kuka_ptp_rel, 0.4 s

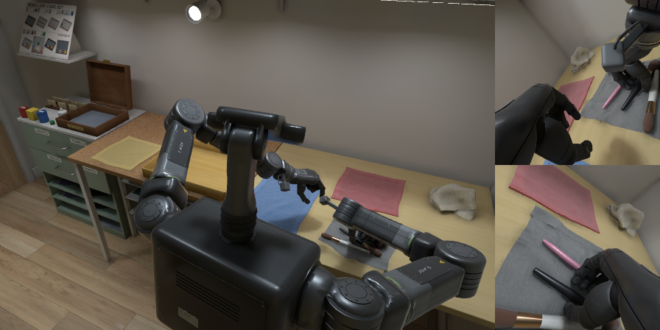R joints 86 31 -95 100 36 -81 94, 572 -122 767, 7 -2 -100, 96 -29 7, 28, tips 15 26 125, 21 69 126, 4 68 125, -12 69 121, -27 71 109. L joints 123 30 -137 102 4 -9 111, 579 48 863, 24 -25 -94, -65 68 -34, 21, tips 15 -21 124, 15 -72 126, 6 -44 75, -10 -40 66, -21 -39 60. Torso joints 199. Base. Camera -337 -272 1602, 71 46 -54, 54 -84 -1

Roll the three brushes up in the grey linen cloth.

R: GRIP(17.8)
R: SET_thumb({thumb_x 0.0, thumb_y 5.5, thumb_z -0.1})
R: SET_index({index_x 0.0, index_y -6.0, index_z 0.0})
R: SET_middle({middle_x 0.0, middle_y -4.3, middle_z -0.2})
R: SET_ring({ring_x 0.0, ring_y -4.9, ring_z 0.0})
R: SET_little({little_x 0.1, little_y -5.1, little_z -0.2})
